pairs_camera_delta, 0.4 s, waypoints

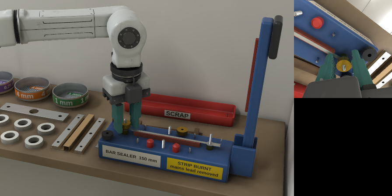R -48 60 1018, -2 88 48, -88 21 -42, 31. Camera 618, 3 -88 -48

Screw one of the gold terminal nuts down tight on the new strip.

position x=+2 y=-2 z=+4 rotation rx=+1.0 ry=-37.6 rz=-20.4 grip=+7
